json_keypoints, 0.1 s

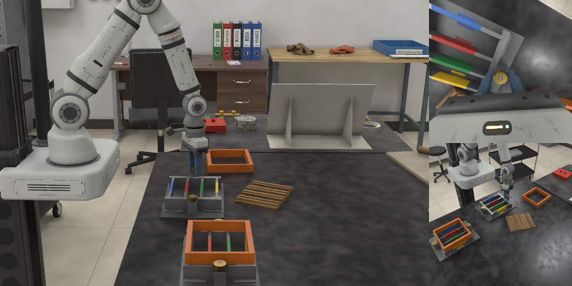R 432 114 69, 0 0 -100, -47 88 0, 36. Base. Camera 543 -1612 719, -3 95 -31, 100 3 1
{"arm": {"points": [432.5, 114.4, 188.7, 445.5, 89.3, 68.8, 418.9, 138.6, 68.7]}, "base": [0.0, 0.0, 0.000]}

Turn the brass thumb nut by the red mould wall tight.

{"arm": {"points": [432.6, 114.2, 189.5, 453.8, 96.0, 69.5, 412.0, 133.3, 69.5]}, "base": [0.1, 0.0, 0.000]}
